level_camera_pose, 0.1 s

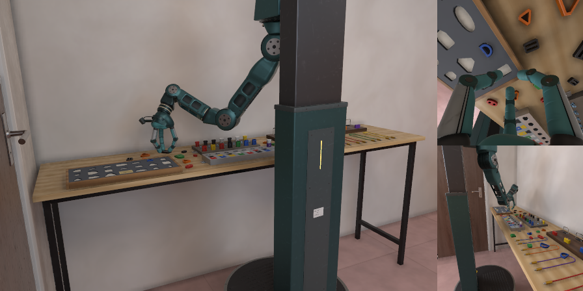R -246 362 1464, -1 100 0, 64 1 77, 32, tips 0 -24 153, 21 12 153, -21 12 153. Base. Camera 426, -1 24 97, 100 3 0
R439590616499600500564501577032t500500500i500500500m500500500 B500500500

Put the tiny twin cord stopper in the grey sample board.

R451590625500600500568500574032m501500500
